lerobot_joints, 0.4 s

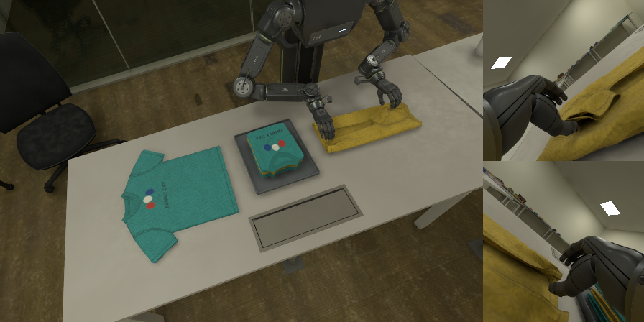R joints 12 43 -59 124 -43 -70 83, 461 -148 43, 62 -5 -79, 78 -6 62, 41, tips 13 13 105, 18 66 105, 3 66 105, -10 66 102, -23 68 92. L joints -2 42 -49 132 -46 -69 77, 417 159 50, 59 6 -80, -80 -8 -59, 41, tips 13 -13 104, 18 -66 105, 3 -66 105, -10 -66 102, -23 -68 91. Torso joints 668. Base. Camera 1068 -637 997, -54 10 -83, 31 94 -10
{"right_j1.pos": 11.8, "right_j2.pos": 43.1, "right_j3.pos": -58.9, "right_j4.pos": 124.0, "right_j5.pos": -42.6, "right_j6.pos": -69.7, "right_j7.pos": 83.4, "right_grip.pos": 51, "right_thumb_x.pos": 12.6, "right_thumb_y.pos": 12.5, "right_thumb_z.pos": 104.6, "right_index_x.pos": 17.6, "right_index_y.pos": 66.1, "right_index_z.pos": 105.4, "right_middle_x.pos": 3.4, "right_middle_y.pos": 66.0, "right_middle_z.pos": 105.1, "right_ring_x.pos": -10.2, "right_ring_y.pos": 66.1, "right_ring_z.pos": 102.2, "right_little_x.pos": -23.4, "right_little_y.pos": 68.1, "right_little_z.pos": 91.8, "left_j1.pos": -2.2, "left_j2.pos": 42.4, "left_j3.pos": -49.3, "left_j4.pos": 131.9, "left_j5.pos": -45.7, "left_j6.pos": -69.3, "left_j7.pos": 77.2, "left_grip.pos": 51, "left_thumb_x.pos": 12.6, "left_thumb_y.pos": -12.5, "left_thumb_z.pos": 104.4, "left_index_x.pos": 17.6, "left_index_y.pos": -65.9, "left_index_z.pos": 105.3, "left_middle_x.pos": 3.2, "left_middle_y.pos": -66.2, "left_middle_z.pos": 105.3, "left_ring_x.pos": -10.4, "left_ring_y.pos": -66.5, "left_ring_z.pos": 102.2, "left_little_x.pos": -23.1, "left_little_y.pos": -67.7, "left_little_z.pos": 91.5, "t1.pos": 668.2, "forward.pos": 0.0, "left.pos": 0.0, "turn_left.pos": 0.0}

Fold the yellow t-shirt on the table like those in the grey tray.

{"right_j1.pos": 11.0, "right_j2.pos": 43.5, "right_j3.pos": -53.8, "right_j4.pos": 131.9, "right_j5.pos": -29.7, "right_j6.pos": -74.8, "right_j7.pos": 73.6, "right_grip.pos": 50, "right_thumb_x.pos": 12.5, "right_thumb_y.pos": 12.9, "right_thumb_z.pos": 104.6, "right_index_x.pos": 17.7, "right_index_y.pos": 66.8, "right_index_z.pos": 105.0, "right_middle_x.pos": 3.0, "right_middle_y.pos": 65.6, "right_middle_z.pos": 104.8, "right_ring_x.pos": -10.0, "right_ring_y.pos": 66.4, "right_ring_z.pos": 102.2, "right_little_x.pos": -23.2, "right_little_y.pos": 67.9, "right_little_z.pos": 91.6, "left_j1.pos": 2.1, "left_j2.pos": 48.3, "left_j3.pos": -47.0, "left_j4.pos": 140.2, "left_j5.pos": -25.5, "left_j6.pos": -71.1, "left_j7.pos": 67.9, "left_grip.pos": 51, "left_thumb_x.pos": 12.4, "left_thumb_y.pos": -12.7, "left_thumb_z.pos": 104.4, "left_index_x.pos": 17.6, "left_index_y.pos": -65.9, "left_index_z.pos": 105.3, "left_middle_x.pos": 3.3, "left_middle_y.pos": -66.1, "left_middle_z.pos": 105.4, "left_ring_x.pos": -10.3, "left_ring_y.pos": -66.5, "left_ring_z.pos": 102.2, "left_little_x.pos": -23.1, "left_little_y.pos": -67.8, "left_little_z.pos": 91.4, "t1.pos": 668.3, "forward.pos": 0.0, "left.pos": 0.0, "turn_left.pos": 0.0}
